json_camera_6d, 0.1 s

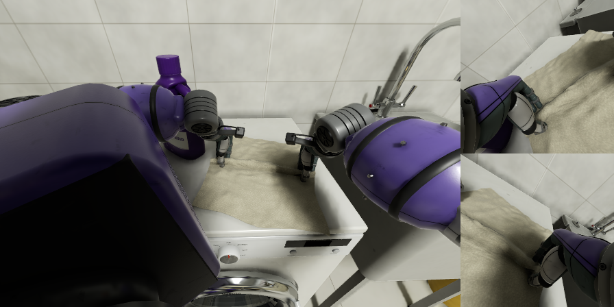R 207 49 513, 0 80 60, 25 -58 78, 27, tips 14 19 125, 21 60 126, 4 61 125, -12 60 122. L -17 13 561, 1 80 61, -25 59 -77, 28, tips 14 -18 125, 21 -62 126, 4 -61 125, -12 -61 122. Camera 1210, 0 -80 -59
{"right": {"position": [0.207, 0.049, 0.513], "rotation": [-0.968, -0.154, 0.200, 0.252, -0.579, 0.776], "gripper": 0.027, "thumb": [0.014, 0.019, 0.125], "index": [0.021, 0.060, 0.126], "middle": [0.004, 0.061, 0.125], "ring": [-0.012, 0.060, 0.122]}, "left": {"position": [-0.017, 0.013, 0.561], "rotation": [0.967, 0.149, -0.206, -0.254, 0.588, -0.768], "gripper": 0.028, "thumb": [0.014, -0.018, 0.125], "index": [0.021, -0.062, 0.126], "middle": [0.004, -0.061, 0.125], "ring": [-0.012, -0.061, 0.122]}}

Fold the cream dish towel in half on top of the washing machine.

{"right": {"position": [0.209, 0.055, 0.520], "rotation": [-0.968, -0.152, 0.199, 0.251, -0.584, 0.772], "gripper": 0.019, "thumb": [0.015, 0.023, 0.124], "index": [0.021, 0.054, 0.126], "middle": [0.004, 0.056, 0.125], "ring": [-0.012, 0.054, 0.122]}, "left": {"position": [-0.018, 0.020, 0.568], "rotation": [0.968, 0.153, -0.201, -0.252, 0.583, -0.772], "gripper": 0.015, "thumb": [0.015, -0.026, 0.125], "index": [0.021, -0.054, 0.126], "middle": [0.004, -0.056, 0.125], "ring": [-0.012, -0.056, 0.122]}}
